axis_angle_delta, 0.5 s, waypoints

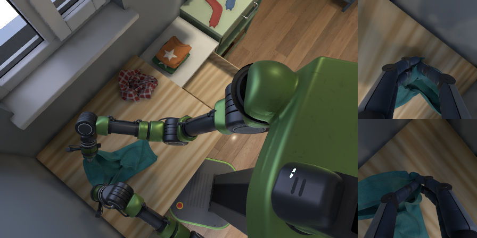R 643 -51 890, 35 14 -93, 46 -89 4, 0, tips 0 -5 145, 12 4 147, -12 5 147. L 513 110 891, 17 13 -98, 98 1 18, 0, tips 0 6 145, 12 -4 146, -12 -5 147. Base. Camera 235 4 1918, 3 -28 -96, -98 -20 3

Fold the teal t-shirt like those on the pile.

right position: 0.1 -1.4 0.2; rotation: 0.19 0.00 -0.98 3.2; thumb: 0.0 2.6 -1.6; index: 0.0 -2.1 -1.1; middle: 0.0 -2.2 -1.2
left position: 1.0 -0.6 0.3; rotation: 0.49 -0.57 -0.66 1.3; thumb: 0.0 -2.5 -1.5; index: 0.0 2.0 -1.1; middle: 0.0 2.1 -1.1
base: 0.0 0.0 0.0
